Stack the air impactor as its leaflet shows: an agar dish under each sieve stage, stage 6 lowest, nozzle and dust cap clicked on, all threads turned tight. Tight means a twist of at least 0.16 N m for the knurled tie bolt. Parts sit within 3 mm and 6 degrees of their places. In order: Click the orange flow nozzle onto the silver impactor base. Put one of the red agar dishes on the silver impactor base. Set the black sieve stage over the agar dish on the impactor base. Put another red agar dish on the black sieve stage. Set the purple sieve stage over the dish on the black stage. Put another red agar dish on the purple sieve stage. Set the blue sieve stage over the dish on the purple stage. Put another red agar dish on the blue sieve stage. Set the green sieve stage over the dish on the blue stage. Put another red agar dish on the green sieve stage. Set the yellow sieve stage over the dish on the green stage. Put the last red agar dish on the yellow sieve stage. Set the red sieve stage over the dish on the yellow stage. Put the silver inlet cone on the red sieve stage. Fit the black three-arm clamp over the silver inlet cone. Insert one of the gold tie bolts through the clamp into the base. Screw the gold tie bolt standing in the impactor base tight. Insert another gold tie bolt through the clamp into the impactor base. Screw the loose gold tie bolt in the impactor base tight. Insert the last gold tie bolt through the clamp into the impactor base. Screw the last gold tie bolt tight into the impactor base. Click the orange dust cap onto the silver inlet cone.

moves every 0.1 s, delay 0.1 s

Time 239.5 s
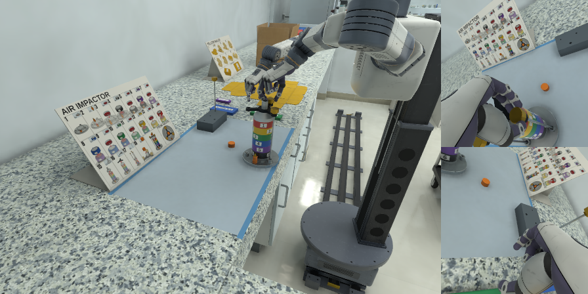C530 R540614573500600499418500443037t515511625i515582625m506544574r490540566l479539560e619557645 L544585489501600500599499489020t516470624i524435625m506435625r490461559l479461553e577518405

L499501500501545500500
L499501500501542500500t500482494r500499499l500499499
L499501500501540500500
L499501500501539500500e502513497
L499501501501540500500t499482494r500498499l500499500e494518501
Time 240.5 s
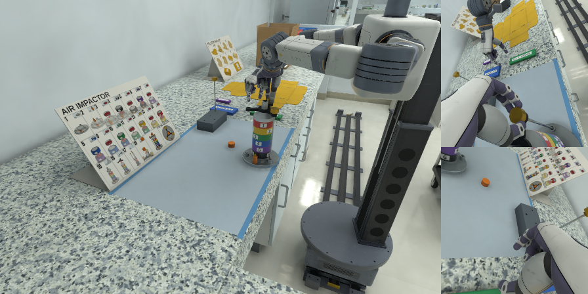C530 R540614573500600500418500443037t515511625i515582625m506544574r490540566l479539560e618557645 L544585488500600499486499401020t516470624i524435625m506435624r490457556l478458551e581536397

L499501502500555499500e463499536
L500501502500555499500
L500501502500554500500e468495540
L500501502500545499500e476492534
L500501502499536499500
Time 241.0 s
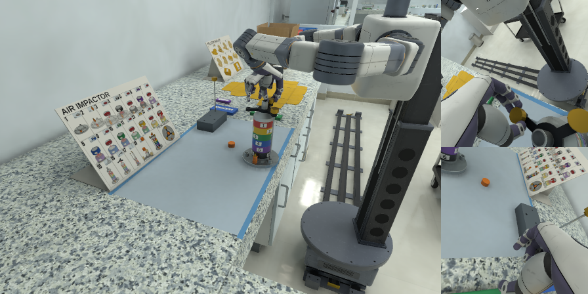C530 R540614573500600500418500443037t515511625i515582625m506544574r490540566l479539560e618557645 L543585488499600501410500456020t516470624i524435625m506435624r490457556l478458551e564535414

L501501502499531500500
L501501502499530500500
L501501501499530500500t497482494m501506498e490496519
L500500501500530500500e492484520
L500500501500530500500e494474521
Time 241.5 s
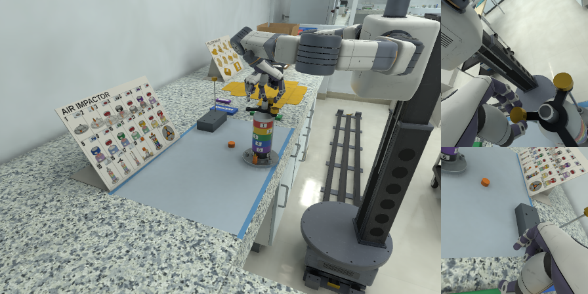C530 R540614573500600500418500443037t515511625i515582625m506544574r490540566l479539560e618557645 L543585489500600500401500514019t518470624i524435625m506436624r490457556l478458551e557533426

L500500500499528500500t494482494i499510497e496472521
L500500500499518500500
L500500499
L500500499500502500500t492483494
hold
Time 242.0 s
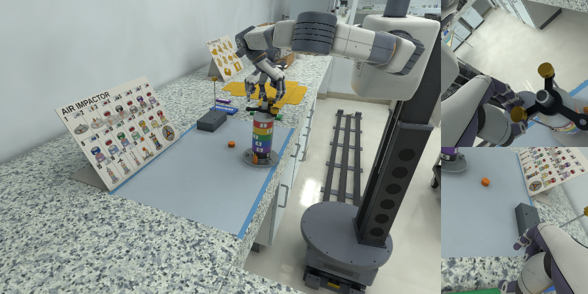C530 R540614574500600499418500443037t515511625i515582625m506544574r490540566l479539560e618557645 L544585489500600500413500548019t519470624i524434625m506436624r490457556l478458551e556524433

Lt494487496i499508498m500504499
L500499499500499500500t498496499i500503499m500501500
L500497499500496500500t500501500i500499500m500499500e502495498
L500495499500492500500t500503500i500497500m500497500
L500493500500487500500t500503500i500496500m500496500
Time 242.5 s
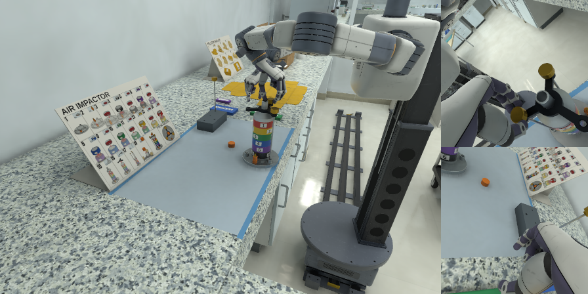C530 R540614573500600500418500443037t515511625i515582625m506544574r490540566l479539560e618557645 L544585489500600500411500546022t519471624i524434625m506435625r490457556l478458551e556524433

L500495500500476500500
L500498499500467500500t499502500r500501501l500501501e509501481
L500501499500463500500t498502500m500499500r500503503l500500503
L500500499500465500500t497502500m501499500r500502506l501502505
L500500500501478500500i499500500r500501504l500501503
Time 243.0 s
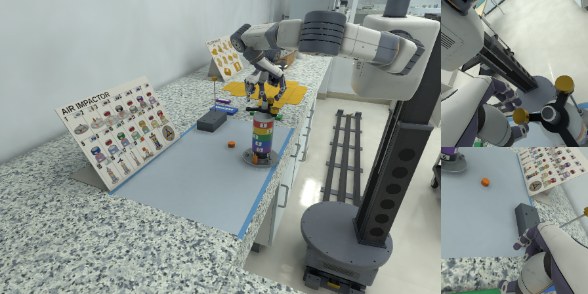C530 R540614573500600499418500443037t515511625i515582625m506544574r490540566l479539560e619557645 L543583489500600500400500502029t518475624i524430625m506431625r490459557l478459552e560523426

L500500500501491500500m500499500r500500503l501502504
Lt499501500r500500502
Ll501501503
L500501500500501500500t499495500i500506500m500505500r500500504l500500502
L500503500500502500500t500498500i500502500m500501500
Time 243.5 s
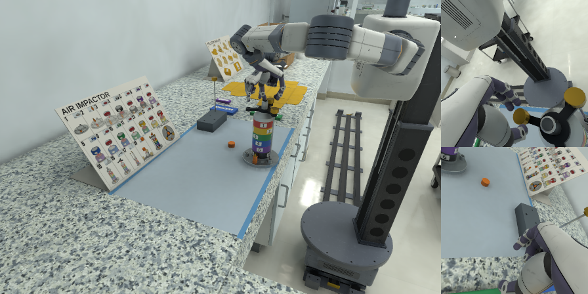C530 R540614574500600499418500443037t515511625i515582625m506544574r490540566l479539560e619557645 L544583489500600500402500481031t516476624i523430625m506430625r490460563l479461558e562525421

L500506500500504500500t500490498i500505499m500504499r500500501l500500499e498498504
L499506500t500497500i500505500m500504500r500500501l500500501
Lt500502500i500504500l500500501
L500502500t500499500i500501500m501500500
L500502500500501500500t501487497i499506498m500504498r500499498l501500498
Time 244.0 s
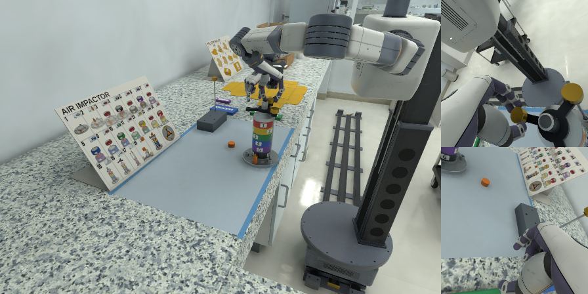C530 R540614573500600500418500443037t515511625i515582625m506544574r490540566l479539560e618557645 L543585489500600500401500485023t515472624i524435626m506435625r490460566l478461560e561524423

L499502500500506500500t502476492i498510496m500508496r500500497
L500502500500513500500l501500497
L500502500500522500500t502477492i498512496m499509496r500500497l501500497
L501502500500529500500t500476491i499513496m499510496e491498518
L500502500499533500500m500509497r500500497l500500498
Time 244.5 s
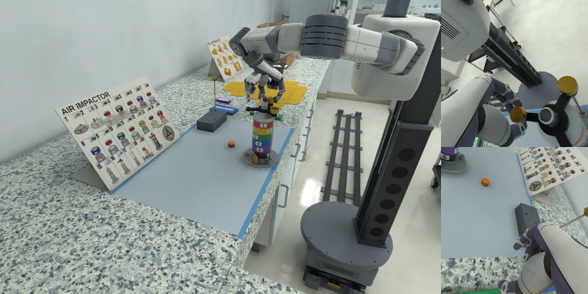C530 R540614573500600500418500443037t515511625i515582625m506544574r490540566l479539560e618557645 L543585489500600501400500503020t518470623i523434625m506436624r491460563l479461557e559525426

L500502499499532500500t496476491m501507497r499500497l500500498
L500501499500520500500
L500501499500508500500t494478492i498514496r500499497l500499498
hold
Lt492478492r500499498l500499498
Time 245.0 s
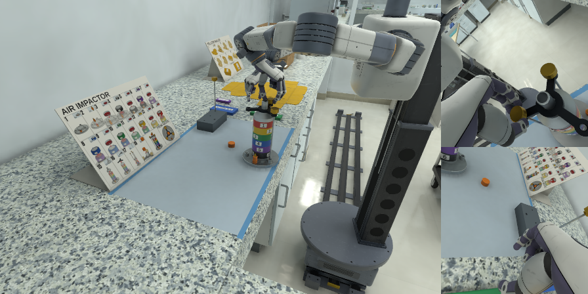C530 R540614574500600499418500443037t515511625i515582625m506544574r490540566l479539560e618557645 L543585489500600500409500542018t522468623i524434625m505437623r490460559l479461553e556524432

Lt495484495i498510497m500505498
L500499499500499500500t498494498i499504499m500502499r500500501l500500501
L500496499500497500500t500501500i500499500m500499500
L500494499500492500500t500503500i500497500m500497500e503494497
L500492499500487500500t500503500i500496500m500497500
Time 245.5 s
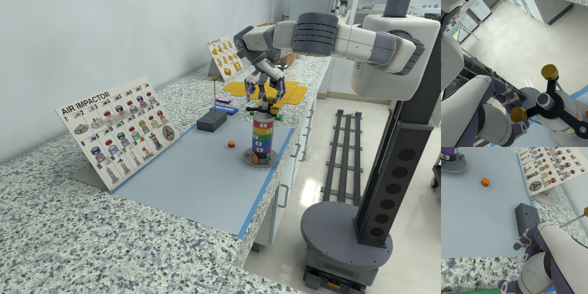C530 R540614573500600500418500443037t515511625i515582625m506544574r490540566l479539560e618557645 L543585489500600500408500539022t521471624i524433625m505435624r490459559l478460553e556524432

L500494499500477500500
L500498500500467500500t499502500i500499500
L500501499500463500500t497503501m501498501r500501503l501501502e511502478
L500501499500465500500t495503501m501498501r500502503l500501504
L500500500501478500500m501498501r500502503
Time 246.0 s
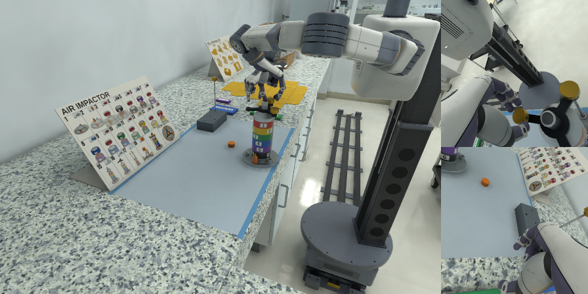C530 R540614573500600500418500443037t515511625i515582625m506544574r490540566l479539560e619557645 L543583489500600499401500488029t520475624i524430625m506432624r491460560l479461554e560524424

L500499500501492500500t497501500m500498501r500500502l500500503
L500500501t498501500r500500502
L500500501500500500500m500499500l500500502
Lr500500502l500500502
Lt499494500i500506500m500506500r499499503
L500503499500502500500t500497500i500501500m500501500r499499502
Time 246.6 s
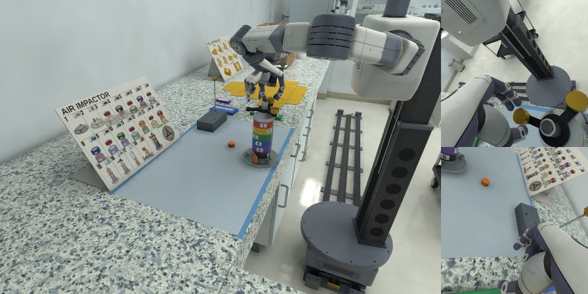C530 R540614574500600500418500443037t515511625i515582625m506544574r490540566l479539560e619557645 L543583489500600500403500475032t515477624i524430625m506430625r491461564l478461559e562524420

L500506499500504500500t501488498i499505499m500505499r500499499l501500498
L500507500t500496500i500505500m500505500r500499500l501500500
Lt500501500i500504500m500504500
L500502500t500494498i500501499m500502499
L500502500500501500500t501482495i499505498m500505497r500500498l500500498
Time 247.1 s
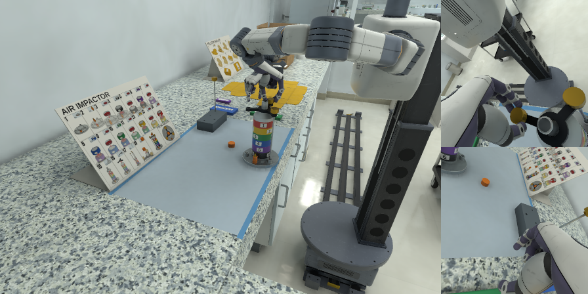C530 R540614573500600500418500443037t515511625i515582625m506544574r490540566l479539560e618557645 L544585489500600500402500478022t515472625i524435626m506435626r490460566l479461559e562525421

L499502500500506500500t503472490i498510496m500510495r500500497
L500502500500512500500i498511497l501500497e495498509
L501502500500521500500t502474490i498513496m500512495r500500497l501500497
L501502500500529500500r500500497e490496520
L501502499499534500500t499474490m500511496l500500498
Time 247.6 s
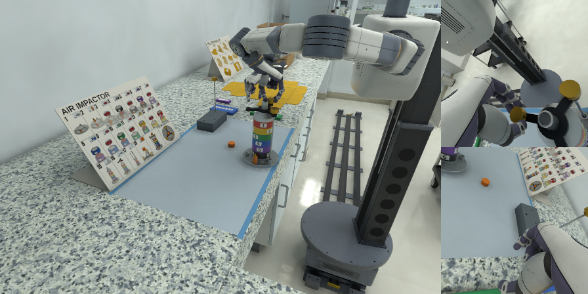C530 R540614573500600500418500443037t515511625i515582625m506544574r490540566l479539560e618557645 L543585489500600501400500495019t518469624i524435625m506436624r490460562l479461556e560525424

L500502498499533500500t495474490m500509497r500500497l500500498
L500502498500521500500
L500502499500509500500t492475490r500499497l500499498
hold
Lt490476490l500499498
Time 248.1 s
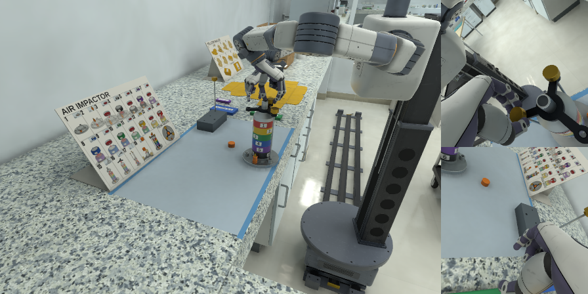C530 R540614573500600500418500443037t515511625i515582625m506544574r490540566l479539560e618557645 L543585489500600500407500536017t523468624i524435625m505437624r490460558l479460553e557524431

L500501499t493482494i499510497m500507497
L500499499500499500500t497494498i500503499m500503499l500500501
L500497500500496500500t500501500i500499500m500499500r500500501
L500494500500492500500t500503500i500497500m500497500
L500492500500487500500t500504500i500496500m500496500e504495494
L500495500500477500500e507496488
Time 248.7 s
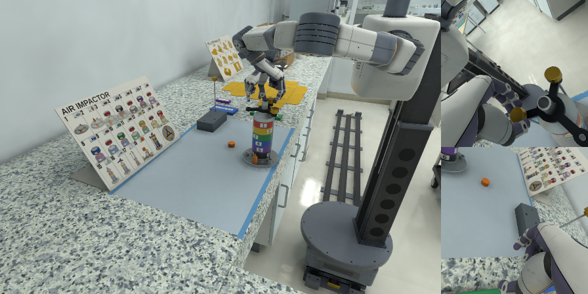C530 R540614573500600500418500443037t515511625i515582625m506544574r490540566l479539560e618557645 L543584489500600500405500530022t523470624i524433625m505434625r490459558l478460553e557524430

L500498499500467500500t499503500i500499500r500501501l500501501e510500481
L500500499500463500500t495503500m501498500r500502503l500500502
L500500499500465500500t494503500i499500500r500502503l500500502
L501500499501477500500t494502501r500499504l500500502e510501483
Lr500499504
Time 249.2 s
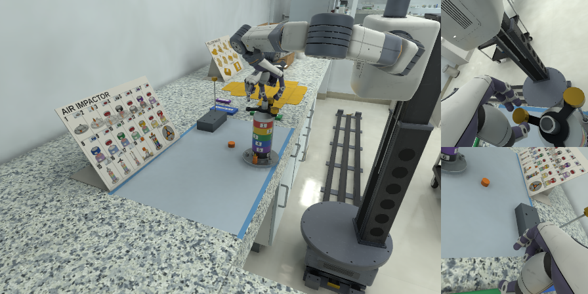C530 R540614573500600500418500443037t515511625i515582625m506544574r490540566l479539560e619557645 L543583489500600499403500475029t519475624i524431625m506431625r490461561l478460555e562524421

L500500501500499500500i500499500l500500502
Lt499500500
Lr500500502
Ll501501503
hold
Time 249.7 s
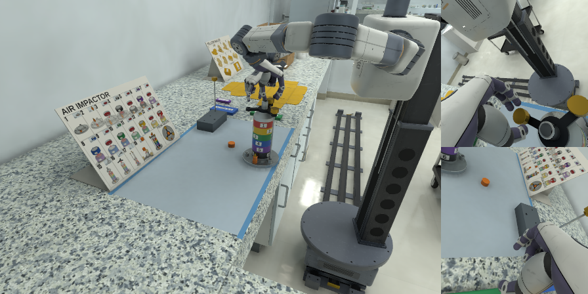C530 R540614574500600499418500443037t515511625i515582625m506544574r490540566l479539560e619557645 L543583489500600500405500468031t516476624i523430625m506430625r490460565l478460557e563524419

L500500499
L500500499
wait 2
L500503500500502500500t499490500i500510501m501510501
L500506501500504500500
L500506501t500496499i500501499m500501499
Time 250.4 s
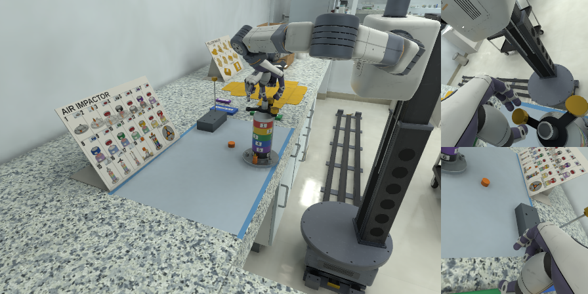C530 R540614573500600500418500443037t515511625i515582625m506544574r490540566l479539560e618557645 L543583488500600500405500469028t515474625i523432626m506432625r491460566l479461560e563524419

L499505500t501489496i499501498m499503497r500500498l500500498
Lt502478492i499506496m499507495r500500497
L500502500500501500500t503474490i499511496m499511495l501500497
L501502501500506500500r500500497
L501502501500512500500t503475491i498512497m500512496r500500497l501499497
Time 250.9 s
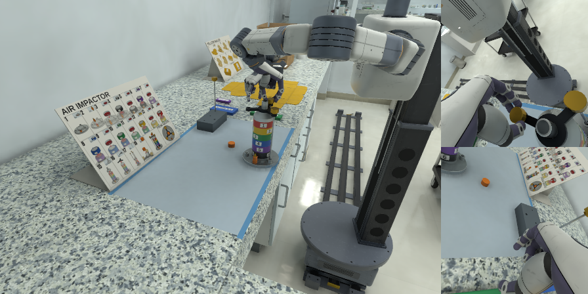C530 R540614573500600500418500443037t515511625i515582625m506544574r490540566l479539560e618557645 L543585488500600500404500472020t515469623i524435624m506435624r491460564l479461558e563525420

L501502500500521500500e492498514
L501502500500529500500t501475491r499500497l500500498
L501503500499533499500m500510496l500500498
L501503499499533499500t495475490r500499497l500500498e490498521
L500502498500521500500
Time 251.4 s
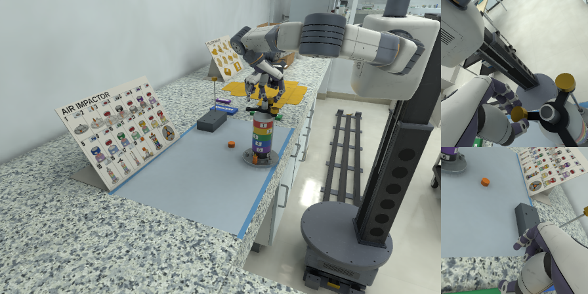C530 R540614574500600499418500443037t515511625i515582625m506544574r490540566l479539560e619557645 L543585489500600500401500511018t523469624i523434625m505438624r490460560l479460554e558525427

L500502497500509500500t490476490i499514495m501507497r500499498l500499498
Lt489476490i499515495r499499498
Lt488476490
Lt495483495i499511497m501505498
Lt496494498i499504499m501502499r500500501
Lt500501500i499499500m500499500
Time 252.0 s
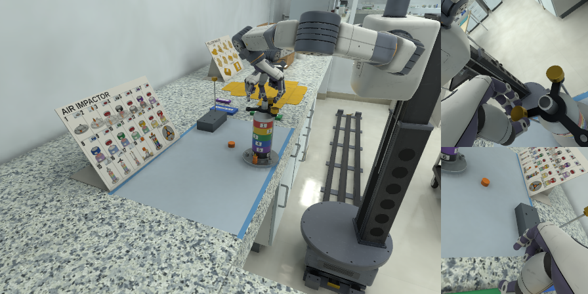C530 R540614574500600499418500443037t515511625i515582625m506544574r490540566l479539560e618557645 L543585489500600501404500529018t524468623i524434625m504438624r490459556l478459551e557524430

Lt500503500i499496500m500497500
Lt500504500i500494500m500496500
Lt496509500i500494500m501492500r500500503l500501504
Lt493508501i500498500m502491501r500501504l500501503
Lt493505501m502495501l500501506
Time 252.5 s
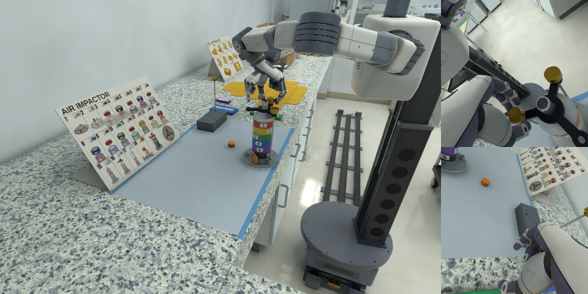C530 R540614573500600500418500443037t515511625i515582625m506544574r490540566l479539560e618557645 L543586489500600500405500530032t522476624i524427625m505430624r490459559l478460553e557524430

L500499500r500500502
L500492500t498500500r500500502l501501504
L499485501500499500500t499500500i500499500r500500502l501500502
L497483504500495500500t499500500r500500502
L495485509500490500500r500500502
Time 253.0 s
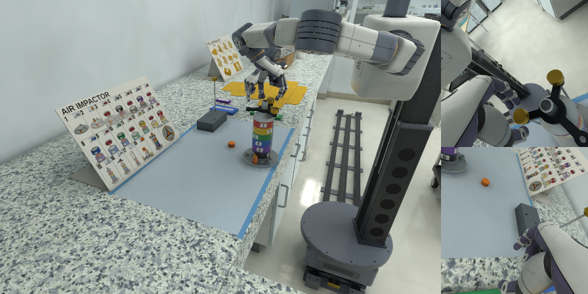C530 R540614573500600500418500443037t515511625i515582625m506544574r490540566l479539560e618557645 L543581489500600500404500529037t516479624i523427625m506427625r490460563l479461559e558523430

L491486514500485500500r500500502
L488488518500482500500r500500502e498493510
L485490521500481500500e496494513
L484492523500481500500e495496515
L484494524500481500500
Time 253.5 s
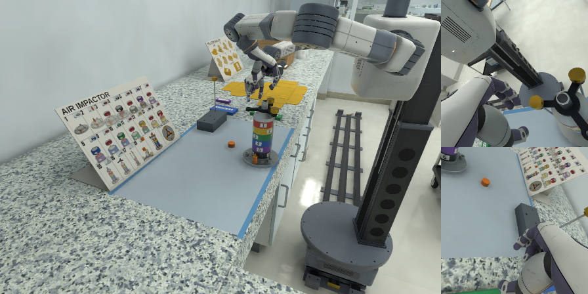C530 R540614573500600500418500443037t515511625i515582625m506544574r490540566l479539560e618557645 L538575498500600500400500500037t515479624i523427625m506427625r490460566l479461559e557520435

L483495525500480500500
L483496525500481500500
L483497525500481501500
L483497526501481501500e496498515
L483498526501481501500
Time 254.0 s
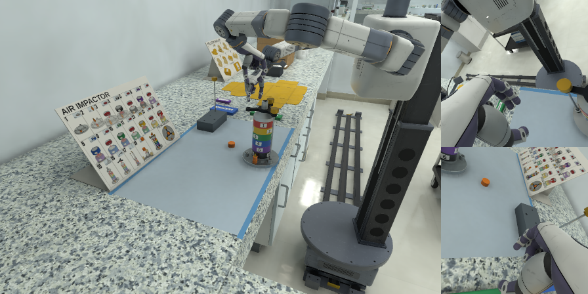C530 R540614573500600500418500443037t515511625i515582625m506544574r490540566l479539560e618557645 L529572511500600500406500465037t515479624i523427625m506427625r490460566l479461559e554520443

L483498525500481500500e496507512
L483499525500481500500e495510512
L483500525500481501500e495512511
L483500525500481501500e496508512
L483500525501481500500
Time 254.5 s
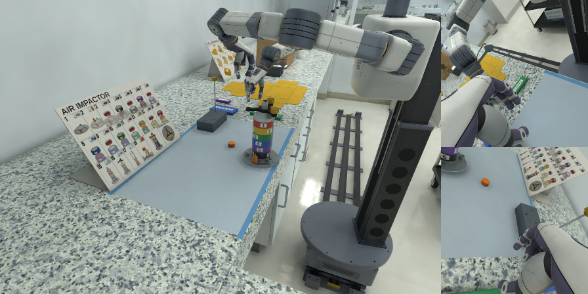C530 R540614573500600500418500443037t515511625i515582625m506544574r490540566l479539560e618557645 L520572525500600499424500435037t515479624i523427625m506427625r490460566l479461559e552523451

L483500526501481500500
L483501525500481501500
L483501525500481501500
L483501525500481501500
L483501525500481501500
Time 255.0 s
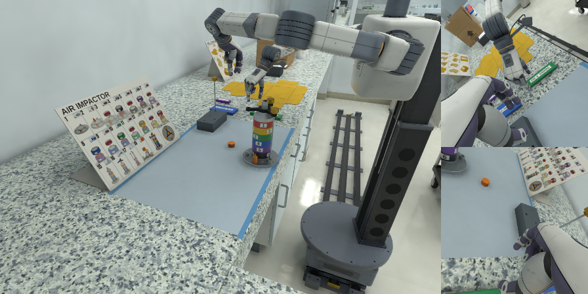C530 R540614573500600500418500443037t515511625i515582625m506544574r490540566l479539560e618557645 L512572539500600500451500413037t515479624i523427625m506427625r490460566l479461559e550525459

L483502526500481501500e500497518
L483503526501481500500e501496518
L483503525501481500500
L483503525500481501500
L483504525500481501500e500507519
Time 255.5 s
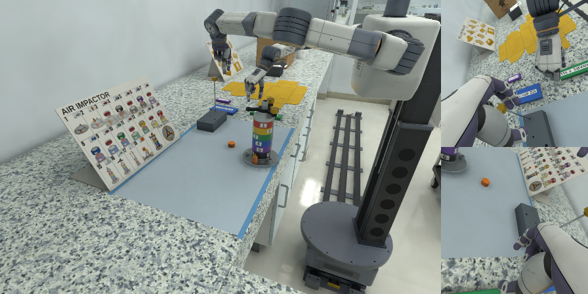C530 R540614573500600500418500443037t515511625i515582625m506544574r490540566l479539560e618557645 L503573552501600500484500401037t515479624i523427625m506427625r490460566l479461559e551524469

L484505525500481501500
L484506524500481500500
L485506522500481501500
L487506520500481501500
L489506517500481501500
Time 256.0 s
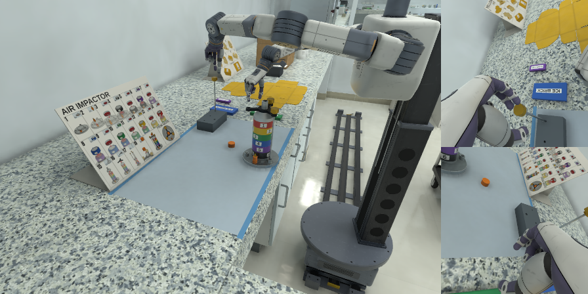C530 R540614573500600500418500443037t515511625i515582625m506544574r490540566l479539560e618557645 L495576565501600500519500402037t515479624i523427625m506427625r490460566l479461559e552526480

L491507514500481501500
L492508511500481501500e504493511
L495508507500485500500e504493508
L498507504500489500500
L499504502
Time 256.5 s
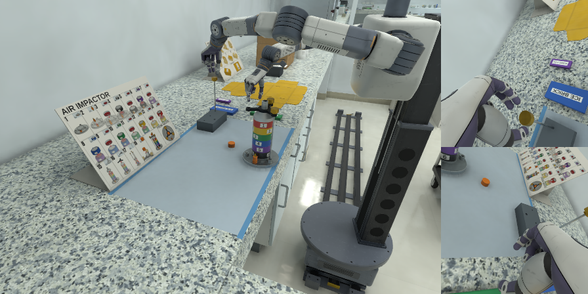C530 R540614573500600500418500443037t515511625i515582625m506544574r490540566l479539560e618557645 L491580571501600500548500412037t515479624i523427625m506427625r490460566l479461559e554524487

L499501501500498501500
hold
L500500500500500500500
L500502500
L500508500
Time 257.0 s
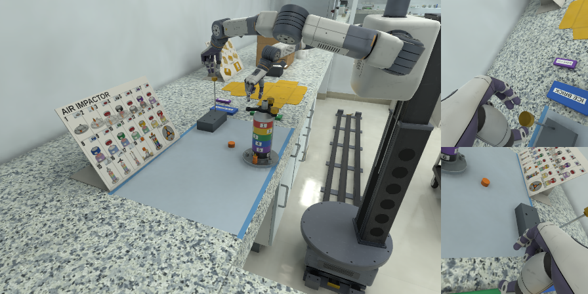C530 R540614573500600500418500443037t515511625i515582625m506544574r490540566l479539560e618557645 L491581571500600500551500414037t515479624i523427625m506427625r490460566l479461559e554524488

L501513500
L501514500
L500512500
L500510500
L500506501
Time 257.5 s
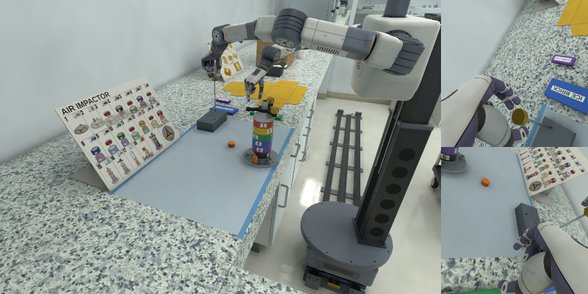C530 R540614573500600500418500443037t515511625i515582625m506544574r490540566l479539560e618557645 L491587571500600500551500414037t515479624i523427625m506427625r490460566l479461559e553526487

L500503500
hold
L500500500
hold
Lt500494500i500505500m500506500
Lt500488500i500511500m500512500
Li500511500m500510500
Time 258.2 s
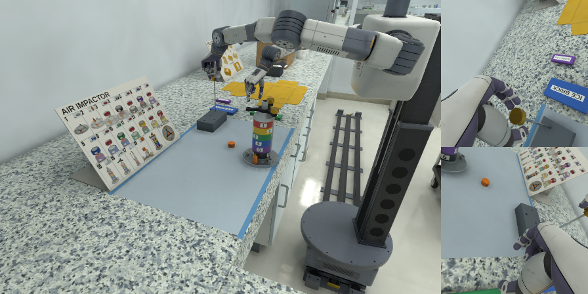C530 R540614573500600500418500443037t515511625i515582625m506544574r490540566l479539560e618557645 L491588572500600500551500414035t515478625i523428625m506428625r490460566l479461559e553527487

Lt500493498i500502499m500503499
Lt501484495i499504498m499505497r500500497l500500498
Lt502474490i498509497m499510495
L500498500t502475490i498512496m499512494r500500497l501500497
L500490500t502475490i498514496m500514494r500500497
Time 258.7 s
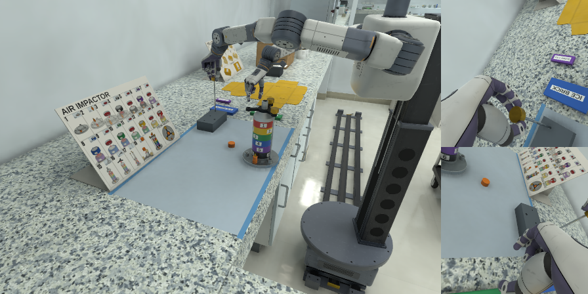C530 R540614573500600500418500443037t515511625i515582625m506544574r490540566l479539560e618557645 L491588572500600500551500414020t516469624i523434625m506435625r490460564l479461558e553527487

L499480500t501476491l501499498
L500469499r500500497l500500498e504483501
L502462497l500500498
L505458487500497500500r500499497l500500498
L510460475500494500500
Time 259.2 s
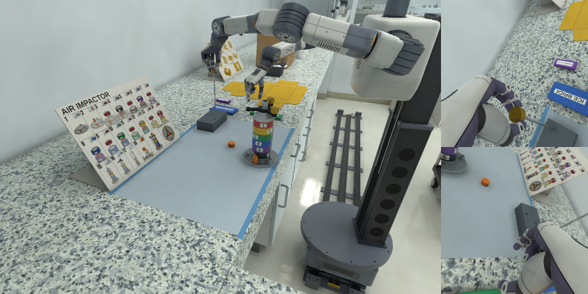C530 R540614573500600500418500443037t515511625i515582625m506544574r490540566l479539560e618557645 L491576571500600500551500414020t516469624i523434625m506435625r490460560l479460554e555521487

L513464464500490500500r500499498l500499498e505464456
L516468459500488499500e507469451
L517471457500487499500r499499498e511470453
L517474457500487500500e517468457
L518476457500487500500r500499499l500499499e521469460
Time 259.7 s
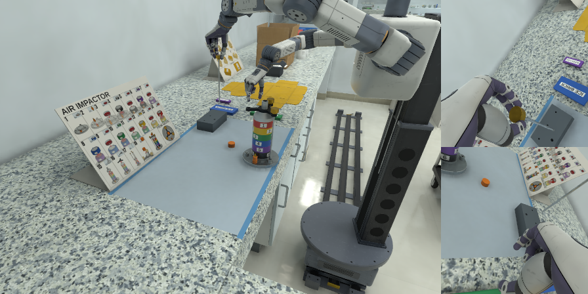C530 R540614573500600500418500443037t515511625i515582625m506544574r490540566l479539560e618557645 L497558553500600500565500424019t516469624i523434625m506435625r490459557l478459552e558504465

L518477456500487499500e523472462
L518478454499487499500e522480461
L518479454499487499500e521488459
L518480454499487499500
L518481454499488500500e520497459
